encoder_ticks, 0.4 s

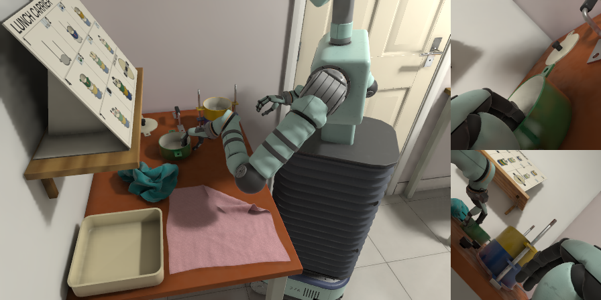R joints -32 28 -11 131 102 -21 -75, 302 -174 42, 59 41 -70, 58 39 72, 22, tips 13 22 105, 18 56 106, 4 56 105. L joints 33 40 -49 115 20 -95 103, 504 164 30, 34 5 -94, -93 -15 -34, 20, tips 13 -23 104, 17 -56 105, 4 -56 106. Torso joints 244. Base. Camera 63 1074 753, 25 -76 -59, -95 -32 1
1684,2369,1927,3544,3204,1814,1200,22,13,22,105,18,56,106,4,56,105,2426,2504,1487,3358,2274,965,3225,20,13,-23,104,17,-56,105,4,-56,106,244,0,0,2048

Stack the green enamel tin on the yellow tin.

1683,2369,1927,3544,3204,1814,1200,21,12,22,105,17,56,105,4,56,105,2425,2505,1487,3359,2273,966,3225,6,13,-30,104,18,-47,105,4,-48,105,244,0,0,2048
